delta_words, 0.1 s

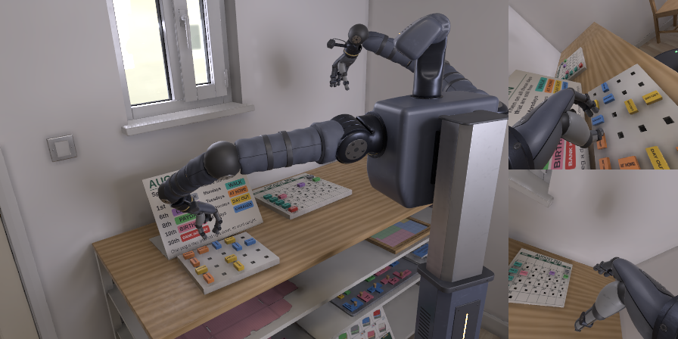R 334 229 1572, 0 100 0, -29 0 96, 96, tips 15 -12 123, 21 106 124, 4 106 125, -13 107 122, -28 104 102. L -189 634 1147, 5 100 5, -75 7 -66, 30, tips 15 -24 124, 24 -69 125, 6 -69 125, -10 -40 66, -21 -39 60. Base. Camera 745, -2 34 94, 100 6 0

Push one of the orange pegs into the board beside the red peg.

R right 0 L left 34 down 21 near 31 cw 6 open 1t500500500i500500500m500500500r500500499l499500499 B500500500
